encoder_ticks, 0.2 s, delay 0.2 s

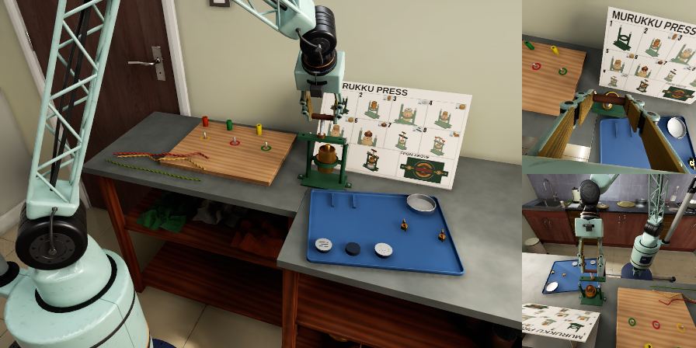R joints 48 20 106 38 39 -77, 654 -493 283, 51 1 -86, 4 -100 0, 69. Torso joints 21. Base. Camera -412 -680 806, 77 29 -57, 33 -94 -3
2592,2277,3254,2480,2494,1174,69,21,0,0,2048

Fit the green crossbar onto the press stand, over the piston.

2581,2293,3219,2483,2488,1216,59,21,0,0,2048
